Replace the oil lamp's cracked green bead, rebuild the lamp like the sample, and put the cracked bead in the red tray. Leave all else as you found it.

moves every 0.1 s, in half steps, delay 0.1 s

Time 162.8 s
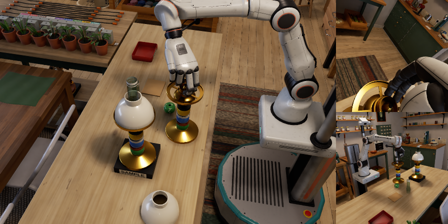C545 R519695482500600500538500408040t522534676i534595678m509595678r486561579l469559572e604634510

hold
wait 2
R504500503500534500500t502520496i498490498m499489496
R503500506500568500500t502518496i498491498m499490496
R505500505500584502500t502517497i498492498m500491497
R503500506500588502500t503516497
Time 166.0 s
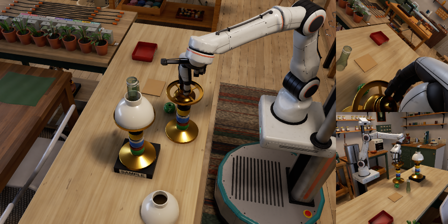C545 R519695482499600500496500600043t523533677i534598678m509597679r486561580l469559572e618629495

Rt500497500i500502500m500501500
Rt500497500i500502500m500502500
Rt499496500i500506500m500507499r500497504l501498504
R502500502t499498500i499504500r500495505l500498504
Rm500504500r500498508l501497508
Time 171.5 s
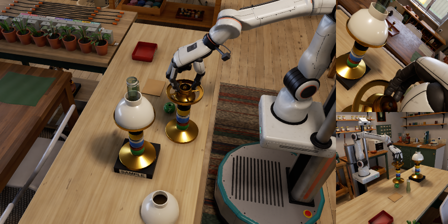C545 R519695483500600499401500512040t521536676i534598678m509597678r486560580l469559572e652624511

R504504499502560500500
R504502499502570498500
R502502498504580497500
R502502498504588497500
R502502498502592498500
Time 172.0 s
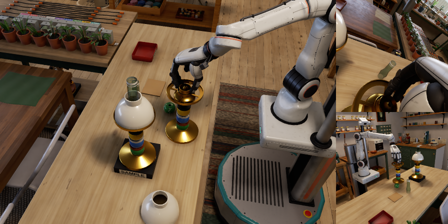C545 R519695483499600499432500573041t522535676i535598678m509597678r486560580l469559572e639624506

R500502500502596498500
R500502500502594498500
R500502498502576498500t501508499i499495499m500496499
R500502500501538496500t500501500i500499500m500499500
Rt501499500i500501500m500501500
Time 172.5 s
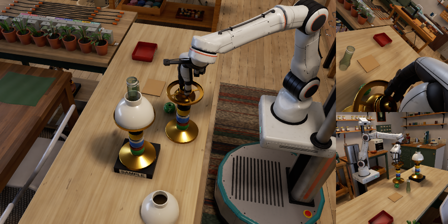C545 R519696482499600500496500600042t521535677i535598678m509597678r486560580l469559572e619629496

Rt501499500i500502500m500502500
Rt501498500i500503500m500502500
R502502502500500500500t501498500i500503500m500502500
Rt500496500i500504500m500505500r500498503l500499502
Ri499503500r500497509l501497508
Rr500500507l500499506
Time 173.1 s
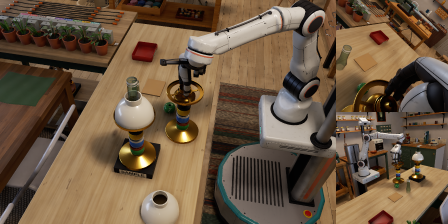C545 R519696482500600500496500600051t521531677i535603678m509602678r486559581l469558573e618629495

R502500502500482500500i499500500r500499504l500499503
R503500504500446500500r500500503l501498504
R504500503498418500500l502498504
R504500503498406500500r500500503l501499505
R504500503498404502500r500500503
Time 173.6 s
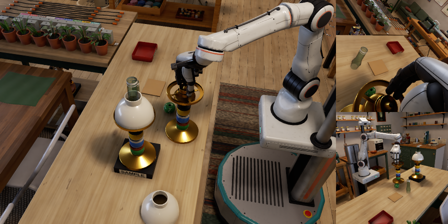C545 R519696482502600500453501588053t521529677i533604678m509604678r486558590l470555582e633625503

R504500503496406503500r500500503
R502500502496408503500
R500498502497420504500r500499502
R503498504497436504500
R503500504498442502500
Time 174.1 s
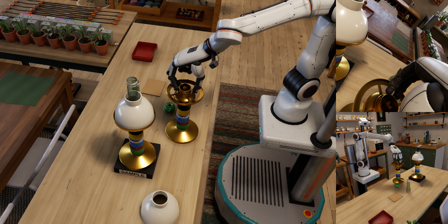C545 R519696482502600501403501525053t521529677i533604678m509604678r486557594l470555584e650624510

R501500504498444502500
R500500502496448503500
R500500502496450503500
R498500502498450502500
R498500502498448500500
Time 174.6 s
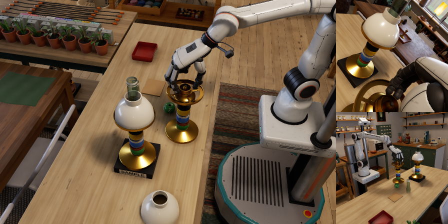C545 R519696483500600501403501474053t521529677i533604678m509604678r486557594l470555584e651624510

R500502502496448501500
R500500502496446501500
R500500502498444500500
R498500502498440498500
R498502502498434498500
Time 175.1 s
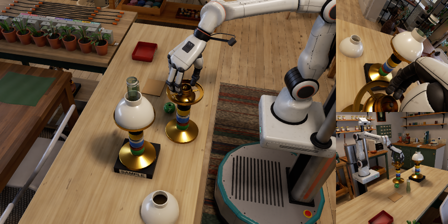C545 R519696483499600501429500430053t521529677i533604678m509604678r486557594l470555584e640624509

R498502502498428498500
R500502500498422498500
R500502502498416498500
R500502500497414496500
R500502500499416496500
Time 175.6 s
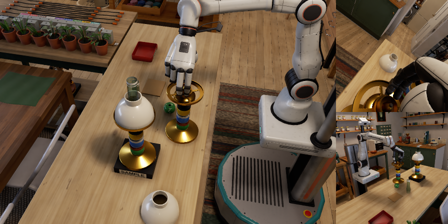C545 R519696483498600501494500400053t521529677i533604678m509604678r486557594l470555584e617628511

R500502500499422496500t500503500i500496500m500496500
R500502500499452496500t500505500i500494500m500494500
Rt500505500i500494500m500494500
Rt500504500i500499499m500494499
Rt500499500m500498499
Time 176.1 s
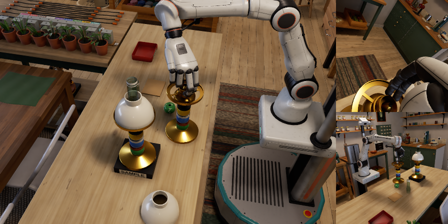C545 R518696483499600500538500408044t521534677i534599679m509599678r486557594l470555584e604634510

Rt501504499i500495499m500497499r500500499
R502502502500504500500t501510498i499492499m499495498r500500496l501501497
R504502501500532500500t501514497i499491499m499493498l501501496
R504500503500562500500r500500496
R504500503500578500500r500500496l501501496
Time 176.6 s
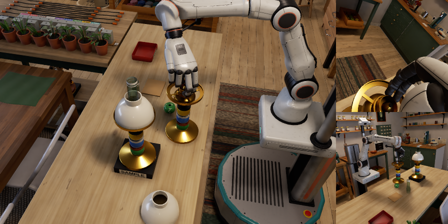C545 R518696483501600500522500402041t520535676i534598678m509597678r486557590l470556581e611631511

R504502503500586502500r500500496
R504502503501588504500t503513497r500501496l500501497
R504502503501582504500r500501496l500501497
R504502501503576504500
R506502501503572504500r499501496l500501497
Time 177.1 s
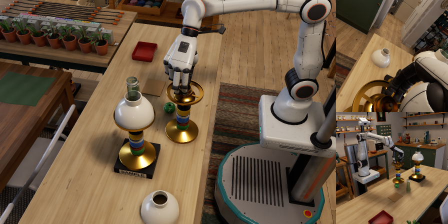C545 R518696483502600500447501415041t521535676i534598678m508597678r487557584l470558576e635624510

R506502501503564504500
R506502501503558504500
R506502501502554502500r500502498l500501498
R506502501502554502500
R504504501502552500500
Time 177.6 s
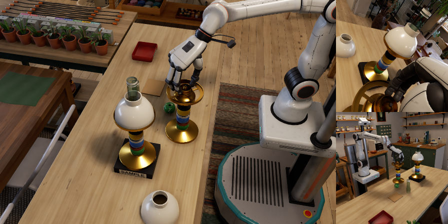C545 R519696483501600499409500457041t521535676i534598678m508597678r486559580l469559573e650624509

R504504499502550500500r499502499
R504504499504552499500
R506504499504554499500
R504504499502554500500
R504504499502556500500
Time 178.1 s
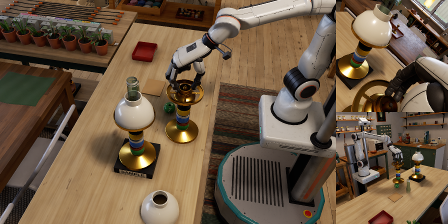C545 R519696483500600499400500506041t521535676i534598678m508597678r485561579l469560572e652624511

R504502499504558499500
R504502499504568497500
R502502500502580498500
R502502500502588498500
R502502500502592498500
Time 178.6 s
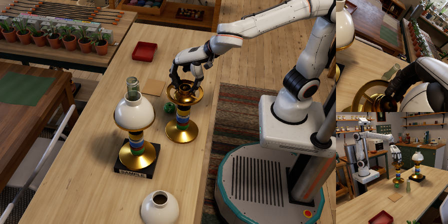C545 R519696483499600499425500566041t521535676i534598678m508597678r485561579l469560572e640624506

R502502500502596498500
R500502498501594496500
R500502498501578496500t501508499i499495499m500496499
R500502500501542496500t500501500i500499500m500499500
Rt501499500i500501500m500501500
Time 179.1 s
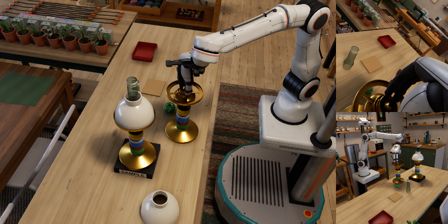C545 R519696482499600500494500600042t521535676i534598678m508597678r485561579l469560572e618629496

Rt501499500i500502500m500501500
Rt501498500i500502500m500502500
R502502502500500500500t501497500i500502500m500502500
Rt500496500i500503500m500504500
Rt500498500i500503500r500499501l500499501
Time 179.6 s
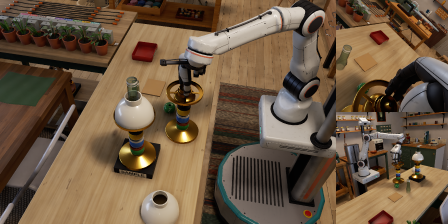C545 R519696482500600500496500600048t521531676i534601678m508600678r485561579l469560572e618629495

Rr500498506l501498505
R504500501500486500500r501498505l500498504
R504500503500450500500t500499500r501498509l501498508
R503500504498420500500r500499507l500499505
R504500503498406500500r499499506l500500504
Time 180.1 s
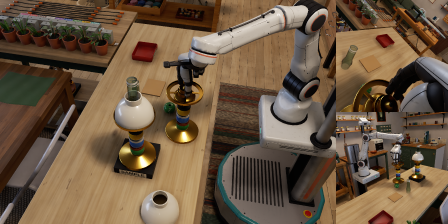C545 R519696482501600500471500596052t521530676i534604678m508603678r487558588l469557579e627626500

R504500503498402502500l501500502
R504500503496406503500r500500503l501500502
R502500502496408503500r500500502l501500502
R502498502496420503500l500499502
R503498504497434504500
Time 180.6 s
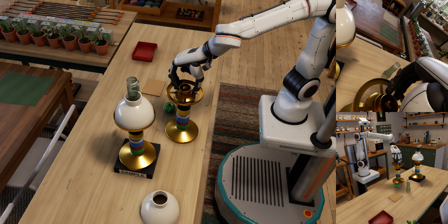C545 R519696482502600501408502538053t521529676i534604678m508603678r486557593l470556583e648623510

R501500504497442504500l501499501
R501500504498444502500
R500500502498448502500
R500500502496448503500
R501500504496448501500
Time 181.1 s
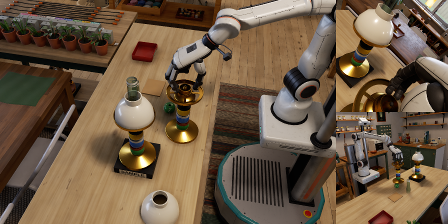C545 R519696482501600501401501485053t521529676i534604678m508603678r486557594l470555584e652624510

R499500504498448500500
R498502502498448500500
R500502500496446501500
R500500500496446501500
R500500502498442498500
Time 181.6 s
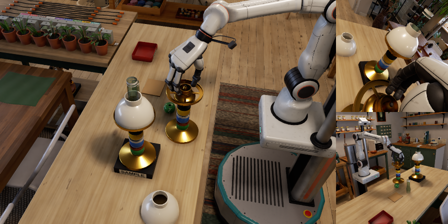C545 R519696483500600501421500439053t521529676i534604678m508603678r486557594l470555584e644623509

R500502502498434498500
R498502502498430498500
R498502502498422498500
R500502500498416498500
R500502500497414496500
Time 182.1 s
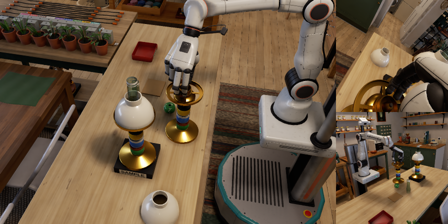C545 R519696483498600501476500403053t521529676i534604678m508603678r486557594l470555584e623627511

R500502500499416496500
R500502500499422496500t500501501i500496500m501497500
R502502498499448496500t500504501i500493500m501494500
Rt500505500
Rt500506500i500493500m500494500
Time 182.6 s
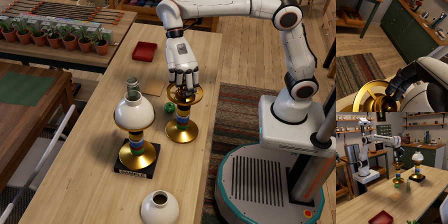C545 R518696482499600499538500407046t521531677i534599679m509599678r486557594l470555584e605634510

Rt500501499i500499499m500494499
Rt501505499i499496499m500497499
R503502504500502500500t501511498i499494498m499496498r500500496l500501497
R503500504500530500500t502515497i499492498m499494497l501500496
R503500504502562500500r500500496l501501496
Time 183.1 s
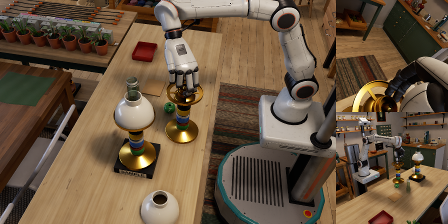C545 R518696482500600500535500406042t521534677i534597678m509596678r486557592l470556583e607633511

R504500503502580500500t502514497i499491498r500500496l501501496
R504500503500588502500m500494498r500500496
R506500503501588504500r500501496l500501497
R506500503501582504500r500501496l500501497
R506500503501576504500
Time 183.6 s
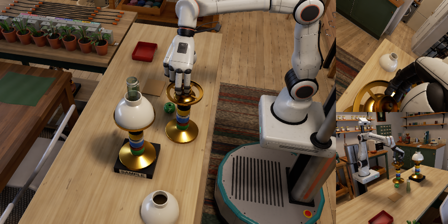C545 R518696483502600501460501408041t519535676i535597678m508596677r486558585l470557577e631625510

R506502501501572504500t504513497m500493498r500501496l500501497
R506502501501564504500
R506500501503558504500
R506502501502556502500i498491498r499502498l500501498
R506502501502554502500
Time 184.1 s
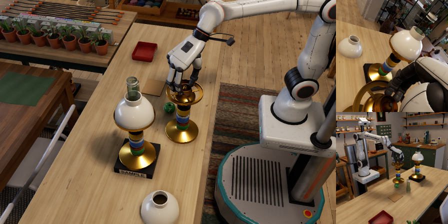C545 R519696483501600500414500449041t520535676i535597678m509596678r486559581l469559573e648623509

R506502501502552502500
R506502499502550500500
R506502499502550500500
R506502499502552500500
R506502499502554500500
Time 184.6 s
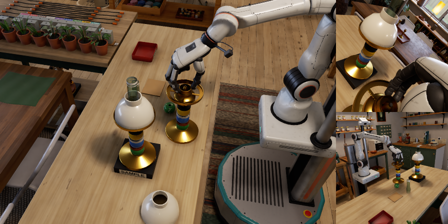C545 R519696483500600499400500495041t520535676i534598678m509596678r485560580l469560572e653624511

R504502499504556499500
R504502499504560499500
R504502499502570498500
R504502499502578498500
R502502498502588498500
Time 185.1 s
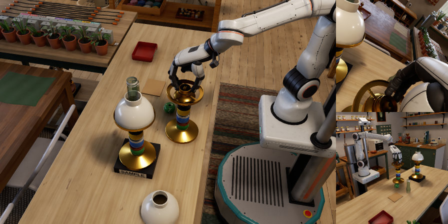C545 R519696483500600499415500553041t521535676i534598678m509596678r485560580l469560572e644623508

R502502498502594498500
R502500498504596497500
R502500498504594497500
R500502498502580498500t501508499i499494499m500496499
R500502498500542498500t500501500i500499500m500499500
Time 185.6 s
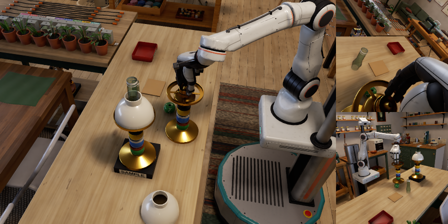C545 R519696482499600500485500599041t521535676i534598678m509596678r485560580l469560572e620628496

R502500500t501499500i500501500m500501500
Rt501498500i500501500
R502502502500500498500t501498500i500502500m500501500
R502502502t501497500i500502500m500502500
Ri500504500m500504499
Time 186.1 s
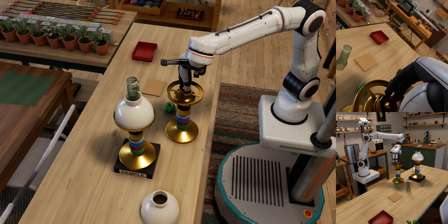C545 R519696482500600500496500600046t521532676i534600678m509599678r485560580l469560572e618629495

Ri500503500
Rt500499500m500503500r500499502l500499502
R502500502500486500500r501496505l501496504
R503500504500450500500r501498508l500498506
R503500504498420500500m500501500l501497506
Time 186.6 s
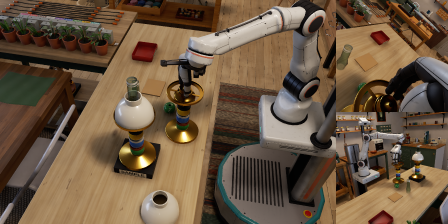C545 R519696482501600500487500599052t521530676i534604678m509603678r486557583l469557575e622627497

R504500503498406500500r500500504l501499508
R504500503498404502500i499500500r499500503
R504500503498404502500r499500503l501500503
R504500501496408503500r500500503l501500502
R502498502496420503500r500500503
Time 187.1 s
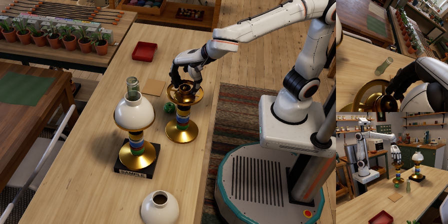C545 R519696482502600501415501552053t521530676i533604678m509604678r486557591l470555584e646623509

R503498504497434504500r500500503
R501500504496442503500
R501500504496446503500
R500500502496448503500
R500500502498450502500
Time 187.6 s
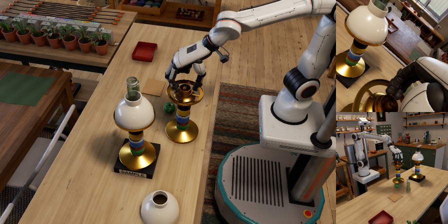C545 R519696483501600501400501495053t521530676i533604678m509604678r486557594l470555585e652624510

R500500502498448502500
R500502502496448501500
R500502502496448501500
R500500502496446501500
R500500502498444500500
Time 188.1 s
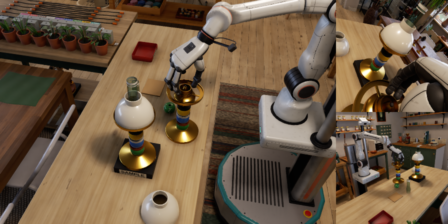C545 R519696483500600501414500448053t521530676i533604678m509604678r486557594l470555585e646623509

R498500502498440498500
R500502502498434498500
R500502502498428498500
R500502500498424498500
R498502500497418496500
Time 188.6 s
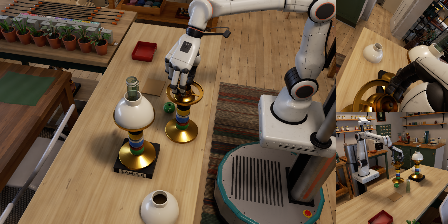C545 R519696483499600501461500408053t521530676i533604678m509604678r486557594l470555585e628625510

R500502500497414496500
R500502500499414496500
R500500500499420496500t500501500i500497499m500498500
R500502498499450496500t500504500i500494499m500495500
R502502500499482496500i500495500
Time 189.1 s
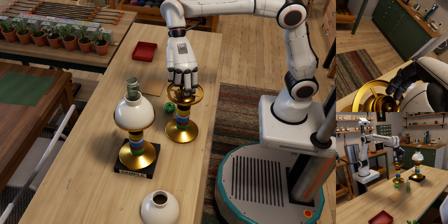C545 R518696483498600500535500406051t521530676i533602678m509603678r486557594l470555585e605633510

Rt500504500i500496500m500495500
R502502502t500498500i500502500m500495500
Rm500495500
R502502502500504500500t500503500i500497500m500499500r500500499l500500499
R502502502500530500500t501510499i500494500m500497499r500500496l500501497
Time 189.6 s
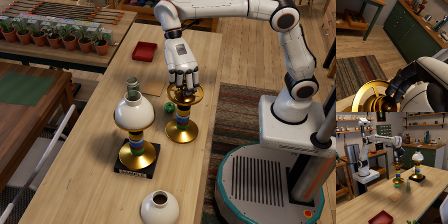C545 R518696482500600500538500407046t521531676i533601678m509596678r486557594l470555585e604634510

R504500503502562500500t501515498i499492499m500495498l501500496
R506500503500580500500t502512498r500500496l501501496
R506500503500586502500t503513497i499491498m500492497r500500496l501501496
R504500503501588504500r500500496l501501496
R506500501501584504500r500501496l501501497
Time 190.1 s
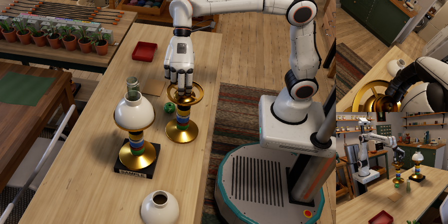C545 R518696483502600501476501403041t520535676i534598678m509596678r486557587l470557579e626626510

R506500501501578504500m500493498r500501496l500501497
R506500501501570504500
R506500501501562504500t504514498r499501496l500501497
R506500501503556504500
R506502501502556502500r499501497l500501497
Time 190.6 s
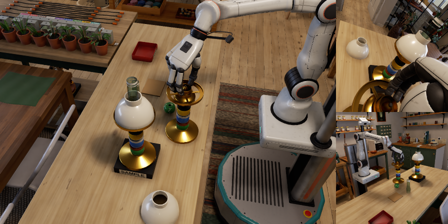C545 R518696483501600499420501440041t520535676i534597678m509596678r486558582l469558574e645623509

R506502499502556502500r500502498l500501498
R506502499502552502500
R506502499502550502500
R506502499502550502500
R506502499502552500500
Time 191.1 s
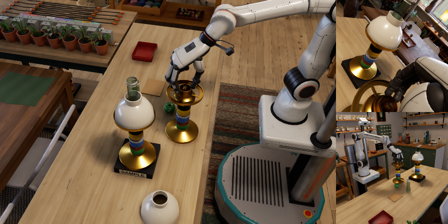C545 R519696483500600499401500486040t520535677i534598678m509596678r486560579l469559572e652624510

R504502497502556500500
R504502497502556500500
R504502497502558500500
R502502498504570499500
R502502498504582499500
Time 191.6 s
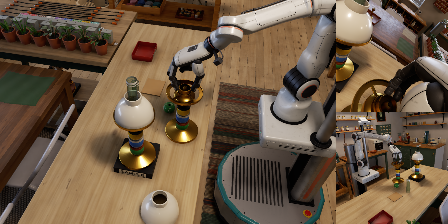C545 R519696483500600499408500539040t521535677i534598678m509596678r486560579l469559572e647623510

R502502498502590500500
R500502498502594498500t504513497r499501500
R500502498502596498500
R500500498504596497500
R500500498502576498500t502507499i499495499m500496499
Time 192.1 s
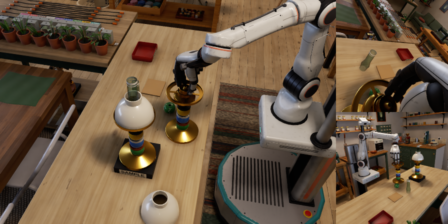C545 R519696482499600499471500596041t521535677i534598678m509596678r485561579l469559572e624627498

R498502498502536498500t500501500i500499500m500499500
Rt500499500i500501500m500501500r501500500
R500500500500500498500t501498500i500502500m500501500
Rt501498500i500502500m500502500
R502502502t500497500i500502500m500502499r499500500
